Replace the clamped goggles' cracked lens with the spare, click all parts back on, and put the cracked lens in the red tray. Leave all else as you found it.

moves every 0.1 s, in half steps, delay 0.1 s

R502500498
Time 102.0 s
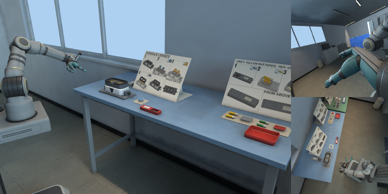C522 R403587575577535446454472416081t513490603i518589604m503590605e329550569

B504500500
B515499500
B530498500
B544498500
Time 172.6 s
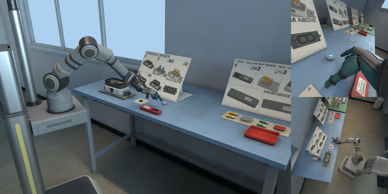C522 R511638584526585546587500451061t513489603i513589604m505537563e430549534

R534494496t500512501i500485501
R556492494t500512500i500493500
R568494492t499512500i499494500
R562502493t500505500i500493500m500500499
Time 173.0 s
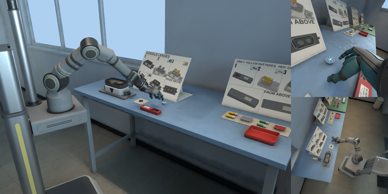C522 R517637583525585546587500451041t513502604i513574605m505536563e432550535

R548510494t500517499i501479498m500500498
R528510497t500504500i500496500m500500499
Rt499500500i500505500m500500501
Rm500500501
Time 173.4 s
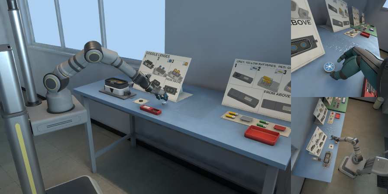C522 R525638583525585546587500451027t513512604i513565605m505536562e435555536

Rt500496500
hold
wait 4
R506508511t500501500i500499500
R512518520t500503500i500497500
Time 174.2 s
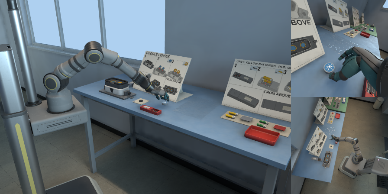C522 R525638583526585546587500451033t513508604i513571605m505536562e436555536

R515526526t500506500i500495500
R514526524t500502500i500498500
R512526520t500506500i500495500
R507526515t500499500i500501500
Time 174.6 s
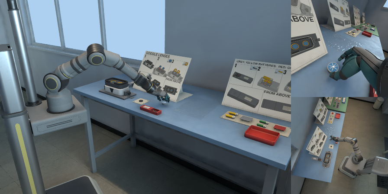C522 R527642587525585546587500451028t513512604i513567605m505536562e439560539

R506518509t500499500i500501500
hold
hold
Rt500503500i500497500
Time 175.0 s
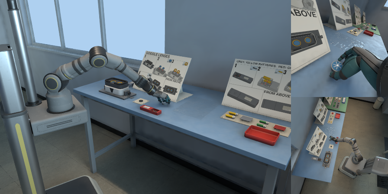C522 R528645588525585546587500451028t513511604i513567605m505536562e440562540

Rt500509500i500492500
Rt500502500i500498500
Rt500507499i500494499m500500499
Rt500502500i500497500
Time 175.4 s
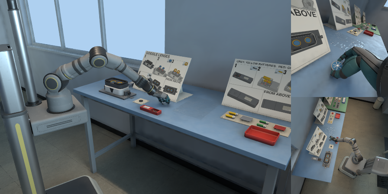C522 R528645588526585546587500451021t513516604i513563605m505536562e440562540

Rt501509499i501491499m500500498
Rt501514497i501485497m500500497
Rt502516496i502485496
Rt501517496i502484496m500500497
